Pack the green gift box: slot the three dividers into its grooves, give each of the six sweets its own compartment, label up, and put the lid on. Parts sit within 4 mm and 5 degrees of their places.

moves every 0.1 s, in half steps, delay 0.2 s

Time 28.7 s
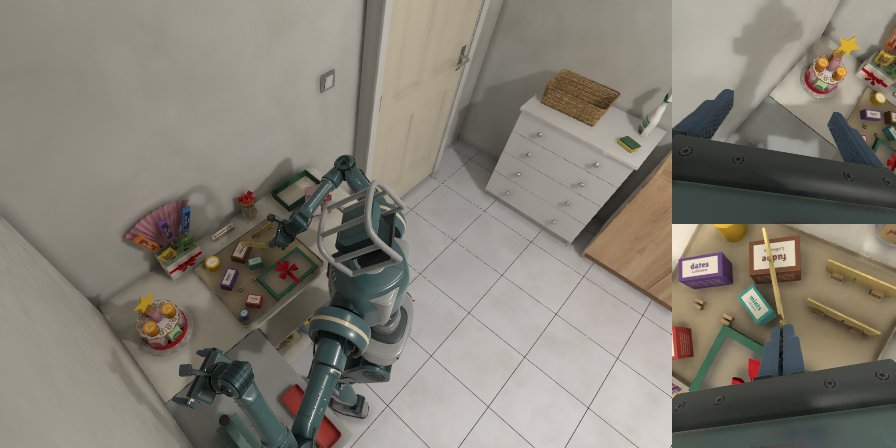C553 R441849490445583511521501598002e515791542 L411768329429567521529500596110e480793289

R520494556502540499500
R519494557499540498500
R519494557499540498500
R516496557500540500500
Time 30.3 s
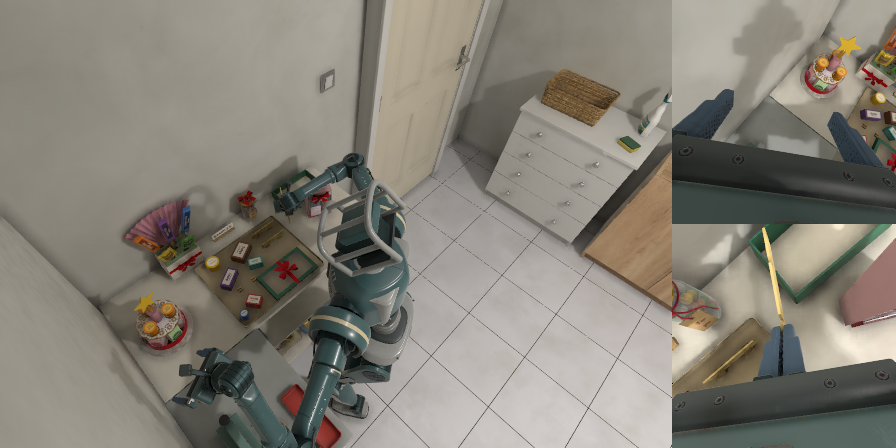C553 R451848538491584554598499518002e521790544 L411767329429567521529500596110e480793289

R499506555502540499500
R499506552503540500500
R499506552501540502500
R499506552500538500500
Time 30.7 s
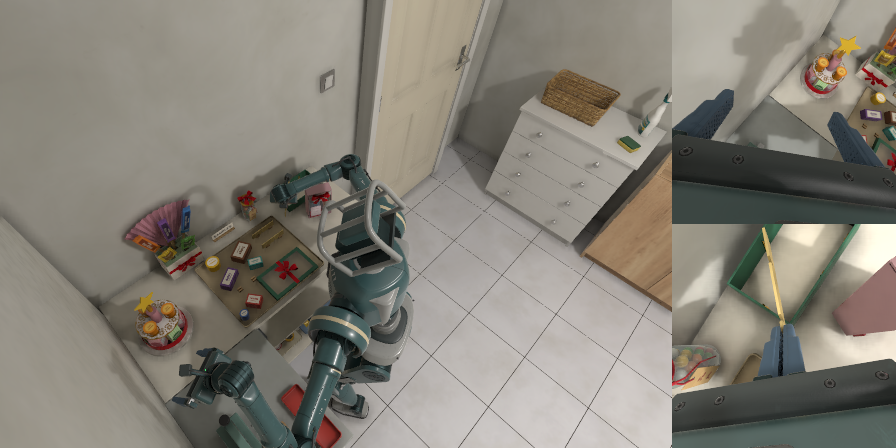C553 R451850550508583555599499487002e517792543 L411767329429567521529500596110e480793289

R501506554500538500500
R501506551500540500500
R504508551501540502500
R508508550501540502500
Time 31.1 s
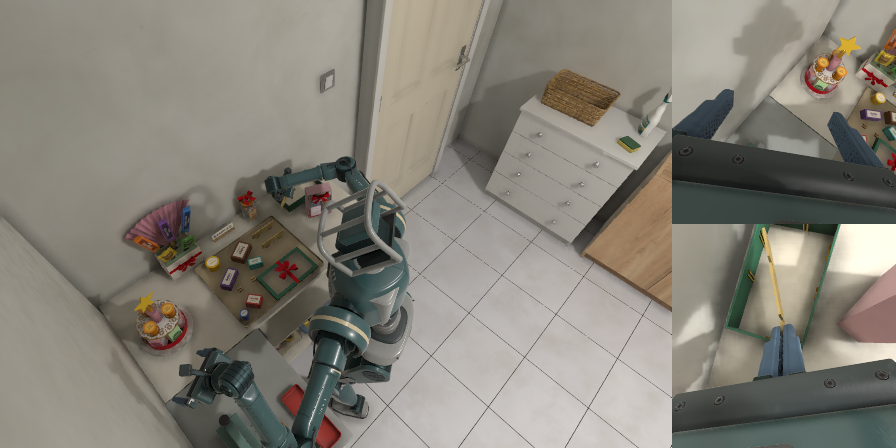C553 R451851561523584550591499459002e512793540 L411767329429567521529500596110e480793289

R514508548500538500500
R519508542500536500500
R521508535500530500500
R519508523500522500500
